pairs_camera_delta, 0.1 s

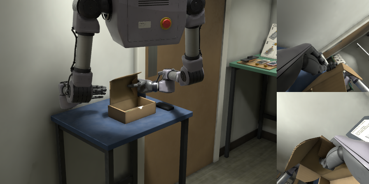R -55 -34 2101, -80 19 -58, -61 -24 76, 0, tips 15 41 121, 21 54 124, 5 56 123, -12 57 121, -31 59 109. L -181 -15 2043, 97 -8 22, 23 29 -93, 0, tips 14 -43 124, 21 -52 126, 5 -51 125, -11 -51 122, -29 -52 109. Base. Camera 796, 0 -95 -33

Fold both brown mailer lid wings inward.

R: position x=+0 y=+0 z=+0 rotation rx=+0.0 ry=+0.0 rz=-0.1 thumb thumb_x=+1 thumb_y=+9 thumb_z=-3 index index_x=-1 index_y=-7 index_z=-3 middle middle_x=+0 middle_y=-2 middle_z=-1 ring ring_x=+0 ring_y=-1 ring_z=+0 little little_x=+0 little_y=+0 little_z=+0 | L: position x=+0 y=+1 z=-2 rotation rx=+0.0 ry=-0.5 rz=-0.2 grip=+1 thumb thumb_x=+1 thumb_y=-2 thumb_z=-1 index index_x=+0 index_y=+2 index_z=-1 middle middle_x=+0 middle_y=+0 middle_z=-1 ring ring_x=+0 ring_y=+0 ring_z=+0 little little_x=+0 little_y=-1 little_z=+0
